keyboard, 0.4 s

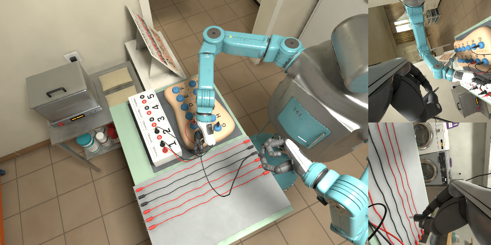R 26 876 308, -49 80 -34, 53 -3 -84, 0, tips 15 35 124, 18 56 126, 7 44 63. L 194 625 204, -85 51 14, -13 4 -99, 1, tips 20 -34 107, 19 -55 107, 6 -45 63. Base. Camera 1896, -3 89 45, 100 3 0

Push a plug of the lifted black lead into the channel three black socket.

R> a69 r16 w61 e1 thumb 1 0 -1 middle 0 1 0 L> a17 f46 w21 i1 e5 j1 x1 thumb -1 1 0
